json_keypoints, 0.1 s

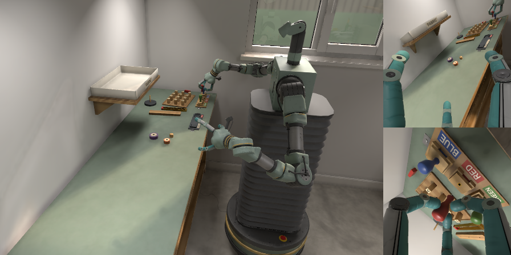R 540 -535 104, 50 -17 -85, -12 96 -27, 22, tips 0 -21 132, 13 8 129, -18 11 133. L 408 358 240, 68 -71 -18, -71 -70 4, 142, tips 0 82 147, 71 -41 147, -71 -41 147. Base. Camera 301 1469 875, 14 -87 -48, -99 -17 2
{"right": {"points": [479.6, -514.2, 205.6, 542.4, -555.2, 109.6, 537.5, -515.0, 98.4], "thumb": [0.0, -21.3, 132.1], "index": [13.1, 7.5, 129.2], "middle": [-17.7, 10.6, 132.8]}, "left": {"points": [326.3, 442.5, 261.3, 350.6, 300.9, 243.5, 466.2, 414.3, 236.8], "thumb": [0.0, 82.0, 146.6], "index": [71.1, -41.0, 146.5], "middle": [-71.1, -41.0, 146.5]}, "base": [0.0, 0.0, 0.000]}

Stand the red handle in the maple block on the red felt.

{"right": {"points": [479.7, -514.0, 181.8, 541.7, -549.0, 84.3, 538.5, -523.2, 76.8], "thumb": [0.0, -16.5, 129.3], "index": [13.7, 7.3, 129.0], "middle": [-14.4, 5.3, 130.1]}, "left": {"points": [326.2, 442.5, 261.2, 350.6, 300.8, 243.4, 466.2, 414.3, 236.9]}, "base": [0.1, 0.0, 0.000]}
